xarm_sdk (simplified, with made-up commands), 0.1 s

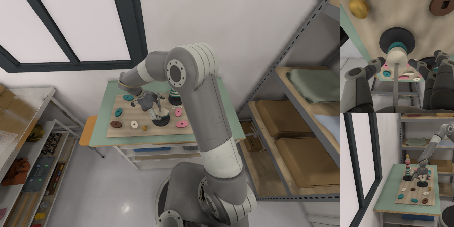R 457 333 94, 11 -44 -89, 97 24 0, 64, tips 0 -45 176, 30 101 173, 0 42 178, -30 101 173. Base. Camera 10 171 768, 55 11 -83, 19 -98 0
arm.set_servo_cartesian([456.8, 333.2, 93.7, -180.0, 27.0, 103.7])
arm.set_gripper_position(356)
arm.move_thumb(0.0, -45.5, 176.0)
arm.move_index(30.3, 101.1, 172.9)
arm.move_middle(0.0, 41.6, 177.9)
arm.move_ring(-30.3, 101.1, 172.8)
base.move(0.0, 0.0, 0.0)

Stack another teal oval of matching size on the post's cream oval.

arm.set_servo_cartesian([456.7, 334.3, 94.8, -180.0, 27.0, 103.7])
arm.set_gripper_position(374)
arm.move_thumb(0.0, -46.5, 176.0)
arm.move_index(30.3, 118.8, 161.9)
arm.move_middle(0.0, 43.6, 177.9)
arm.move_ring(-30.3, 118.2, 161.8)
